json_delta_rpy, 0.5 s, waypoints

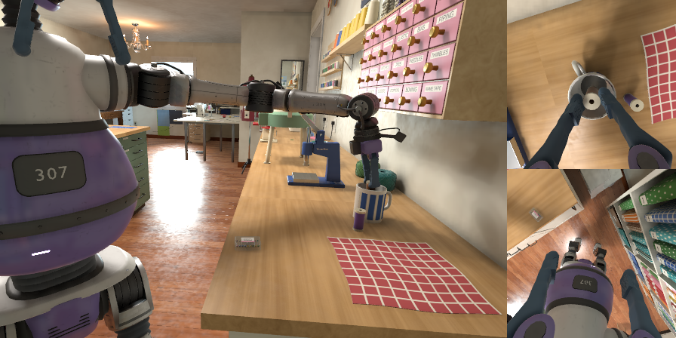R 376 27 1246, 0 0 -100, 0 -100 0, 100. L 475 709 975, 16 17 -97, 73 -69 0, 25. Camera 839 -62 1196, -73 64 -25, 66 75 3

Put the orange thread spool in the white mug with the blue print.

{"right": {"position": {"x": -0.1, "y": 0.1, "z": -0.1}}, "left": {"position": {"x": 0.6, "y": 0.3, "z": -29.4}, "rotation": {"roll": -0.9, "pitch": 0.9, "yaw": 0.0}, "grip": 0.40}}
